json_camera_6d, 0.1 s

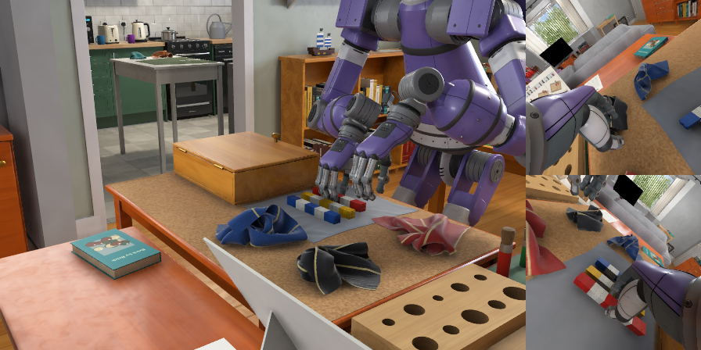R 184 50 1281, 0 95 30, -72 21 -66, 15, tips 14 31 125, 21 62 125, 4 60 125, -13 58 123. L 214 28 1037, 1 95 30, 83 -18 54, 34, tips 15 -22 124, 21 -72 126, 4 -71 125, -13 -72 121. Base. Camera 1239, -1 -95 -30
{"right": {"position": [0.184, 0.050, 1.281], "rotation": [0.691, 0.216, -0.690, -0.723, 0.207, -0.659], "gripper": 0.015, "thumb": [0.014, 0.031, 0.125], "index": [0.021, 0.062, 0.125], "middle": [0.004, 0.060, 0.125], "ring": [-0.013, 0.058, 0.123]}, "left": {"position": [0.214, 0.028, 1.037], "rotation": [-0.564, -0.246, 0.788, 0.826, -0.177, 0.535], "gripper": 0.034, "thumb": [0.015, -0.022, 0.124], "index": [0.021, -0.072, 0.126], "middle": [0.004, -0.071, 0.125], "ring": [-0.013, -0.072, 0.121]}, "base": [0.000, 0.000, 0.000]}

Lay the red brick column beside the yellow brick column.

{"right": {"position": [0.178, 0.051, 1.277], "rotation": [0.690, 0.215, -0.691, -0.724, 0.207, -0.659], "gripper": 0.000, "thumb": [0.013, 0.048, 0.120], "index": [0.021, 0.055, 0.123], "middle": [0.004, 0.053, 0.122], "ring": [-0.013, 0.056, 0.122]}, "left": {"position": [0.214, 0.028, 1.037], "rotation": [-0.564, -0.246, 0.788, 0.826, -0.177, 0.535], "gripper": 0.035, "thumb": [0.015, -0.022, 0.124], "index": [0.021, -0.072, 0.126], "middle": [0.004, -0.072, 0.125], "ring": [-0.012, -0.071, 0.121]}, "base": [0.000, 0.000, 0.000]}
